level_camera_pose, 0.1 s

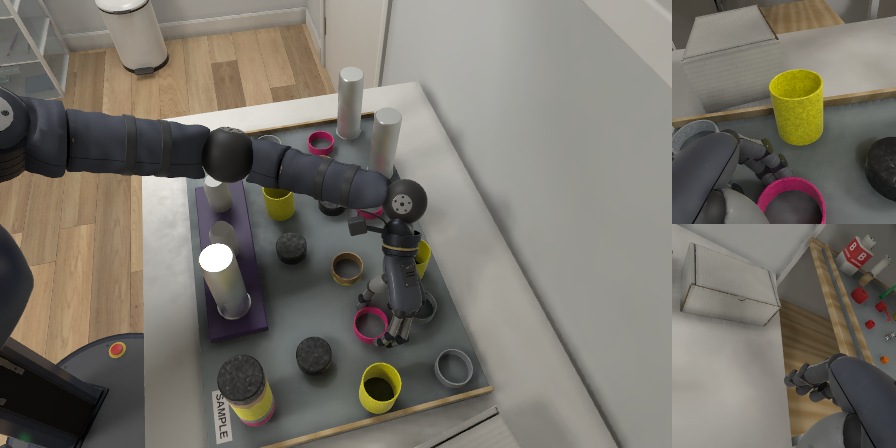R -158 519 -69, 0 100 0, 98 0 -22, 96, tips 15 -12 123, 21 106 124, 4 106 125, -13 107 122, -28 104 102. L 80 741 299, -42 88 -22, -47 0 88, 54, tips 15 -12 124, 24 -80 125, 7 -80 125, -10 -40 62, -21 -39 55. Base. Camera 772, 2 83 56, 100 -2 0
R461630233500600500598500478096t500500500i500500500m500500500r500500500l500500500 L520685325458588478453500588054t500500500i500500500m500500500r500500500l500500500 B500500500

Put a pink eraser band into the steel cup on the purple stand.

L520682325458588478453500588039t501486499i499507499m500507499r500500497l500500498
